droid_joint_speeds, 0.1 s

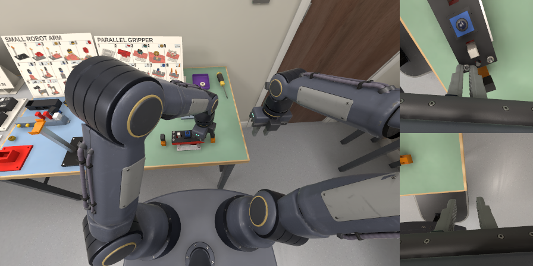R joints 14 1 18 119 -23 62 15, 337 -249 172, 0 0 -100, 0 -100 0, 32. L joints -57 46 -25 101 3 47 97, 384 -45 77, 0 0 -100, 88 -47 0, 9. Torso joints 431. Base. Head -4 58. Camera 41 -6 670, 53 -4 -85, -7 -100 0

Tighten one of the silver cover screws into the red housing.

[0.00, 0.00, 0.00, 0.00, 0.00, 0.00, 0.00, 0.71, 0.33, -0.13, 0.45, 0.05, -0.46, -0.03, -1.37, 0.94, 0.000, 0.000, 0.000, 0.00, 0.00, 0.00]
